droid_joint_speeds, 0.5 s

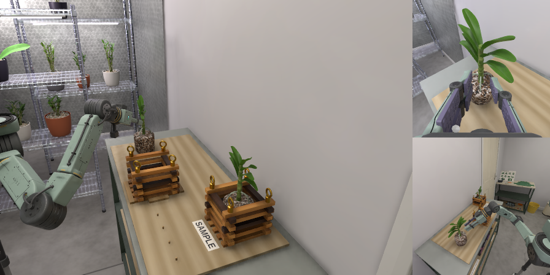R joints 87 73 -54 127 93 -69 4, 695 -94 998, 73 46 -50, 54 -84 0, 32. Torso joints 558. Base. Camera 210 -1193 1454, 57 71 -41, 79 -61 2

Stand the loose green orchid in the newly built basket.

[-0.15, 0.01, -0.14, -0.07, -0.17, 0.11, 0.04, 0.73, -0.002, 0.000, 0.000, 0.000]
